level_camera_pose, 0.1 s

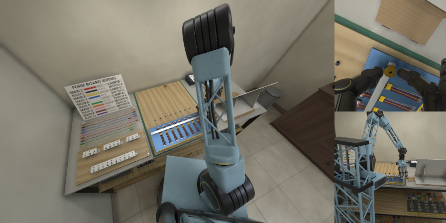R 301 773 540, 0 100 0, 70 0 -71, 27, tips 0 -26 175, 30 107 171, 0 24 177, -30 96 176. Base. Head 7 54. Camera 829, 0 81 59, 100 0 0
R575693385500600500570500429027t500500500i500500500m500500500r500500500 B500500500 E500500

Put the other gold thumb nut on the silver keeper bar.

R575693385500600500570500429030t500498501i500507495m500502501r500515492
